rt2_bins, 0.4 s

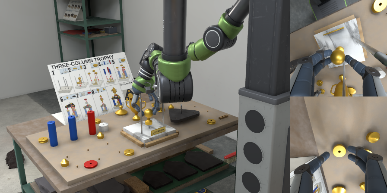R 694 -147 50, 0 0 -100, -100 1 0, 45, tips 0 -31 145, 12 30 146, -12 30 146. L 437 78 120, -5 -10 -99, 43 90 -12, 29, tips 0 22 144, 12 -24 146, -12 -23 146. Base. Camera -659 840 638, 78 -54 -32, -58 -82 -4

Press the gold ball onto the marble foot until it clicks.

0 128 128 128 128 128 128 164 128 128 128 128 128 128 128 128 128 128 128 128 128 128 128 226 128 128 128 128 128 128 128 128 128 128 128 128
